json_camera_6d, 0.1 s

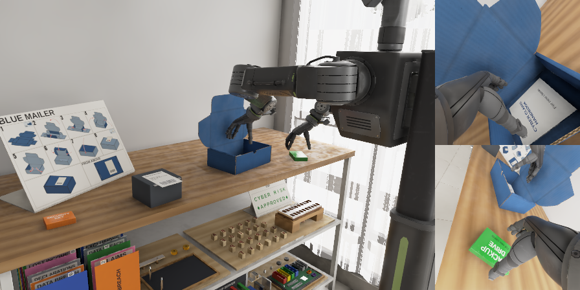R 361 11 1594, -2 96 27, -100 0 -7, 81, tips 13 -8 104, 18 87 105, 3 87 105, -11 87 102, -23 83 88. L 97 -24 1480, -14 97 18, 73 22 -65, 81, tips 12 11 103, 17 -88 105, 3 -90 105, -10 -91 102, -24 -89 85. Base. Camera 487, 2 -96 -27
{"right": {"position": [0.361, 0.011, 1.594], "rotation": [0.070, 0.270, -0.960, -0.997, 0.000, -0.073], "gripper": 0.081, "thumb": [0.013, -0.008, 0.104], "index": [0.018, 0.087, 0.105], "middle": [0.003, 0.087, 0.105], "ring": [-0.011, 0.087, 0.102], "little": [-0.023, 0.083, 0.088]}, "left": {"position": [0.097, -0.024, 1.480], "rotation": [0.673, -0.043, 0.738, 0.727, 0.223, -0.650], "gripper": 0.081, "thumb": [0.012, 0.011, 0.103], "index": [0.017, -0.088, 0.105], "middle": [0.003, -0.090, 0.105], "ring": [-0.010, -0.091, 0.102], "little": [-0.024, -0.089, 0.085]}, "base": [0.000, 0.000, 0.000]}

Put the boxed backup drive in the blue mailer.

{"right": {"position": [0.361, 0.015, 1.595], "rotation": [0.070, 0.270, -0.960, -0.997, 0.000, -0.073], "gripper": 0.080, "thumb": [0.012, -0.008, 0.103], "index": [0.018, 0.087, 0.105], "middle": [0.003, 0.087, 0.105], "ring": [-0.011, 0.087, 0.102], "little": [-0.023, 0.086, 0.087]}, "left": {"position": [0.097, -0.024, 1.480], "rotation": [0.673, -0.043, 0.738, 0.727, 0.223, -0.650], "gripper": 0.081, "thumb": [0.012, 0.012, 0.103], "index": [0.017, -0.090, 0.104], "middle": [0.003, -0.091, 0.105], "ring": [-0.010, -0.091, 0.102], "little": [-0.023, -0.089, 0.085]}, "base": [0.000, 0.000, 0.000]}
